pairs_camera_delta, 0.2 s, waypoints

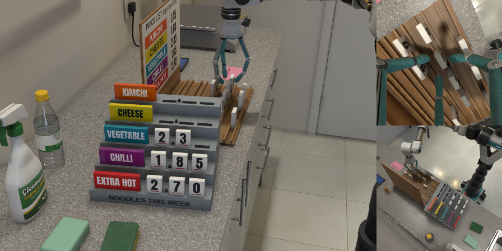R 129 -154 1573, 0 87 49, 26 48 -84, 41, tips 0 -27 199, 23 14 199, -23 13 200. Base. Camera 728, 0 -87 -49

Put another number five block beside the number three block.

position x=+0 y=+27 z=+15 rotation rx=+0.0 ry=+0.0 rz=-0.1 grip=-1 index index_x=+1 index_y=+0 index_z=+0 middle middle_x=+0 middle_y=+0 middle_z=+0 | base forward=+0 left=+0 turn_left=+0.0
